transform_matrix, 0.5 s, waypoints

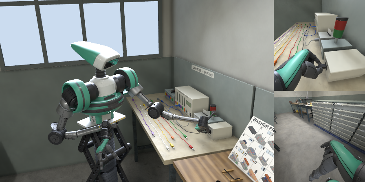R 275 -198 91, 60 0 -80, -1 -100 -1, 72, tips 15 -12 123, 15 106 124, 6 43 74, -10 40 66, -22 39 60. L 485 533 59, 22 55 -81, 92 -40 -3, 0, tips 12 -39 123, 15 -61 126, 7 -45 63, -10 -43 56, -22 -42 51. Base. Camera 1170 -859 850, -67 68 -30, 72 69 -5
right matrix: 0.802 -0.008 0.597 0.275 -0.013 -1.000 0.004 -0.198 0.597 -0.011 -0.802 0.091; gripper: 0.072; thumb: 0.015 -0.012 0.123; index: 0.015 0.106 0.124; middle: 0.006 0.043 0.074; ring: -0.010 0.040 0.066; little: -0.022 0.039 0.060
left matrix: 0.339 0.916 0.216 0.485 0.734 -0.400 0.549 0.533 0.589 -0.028 -0.808 0.059; gripper: 0.000; thumb: 0.012 -0.039 0.123; index: 0.015 -0.061 0.126; middle: 0.007 -0.045 0.063; ring: -0.010 -0.043 0.056; little: -0.022 -0.042 0.051
base: 0.000 0.000 0.000

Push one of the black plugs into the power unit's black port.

right matrix: 0.803 -0.008 0.596 0.277 -0.012 -1.000 0.003 -0.196 0.596 -0.010 -0.803 0.091; gripper: 0.071; index: 0.016 0.106 0.124; little: -0.021 0.039 0.060
left matrix: 0.344 0.912 0.221 0.487 0.730 -0.408 0.548 0.535 0.590 -0.027 -0.807 0.058; thumb: 0.012 -0.038 0.123; index: 0.016 -0.062 0.126; little: -0.021 -0.041 0.052
